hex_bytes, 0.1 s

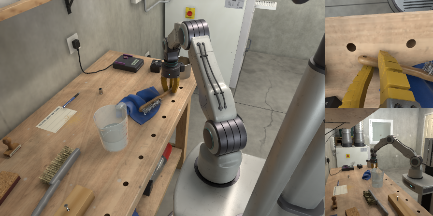R 36 711 984, 0 100 0, -17 0 -99, 20. Camera 1601, 0 64 77, 100 1 0

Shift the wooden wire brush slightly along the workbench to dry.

800800800800800800F68
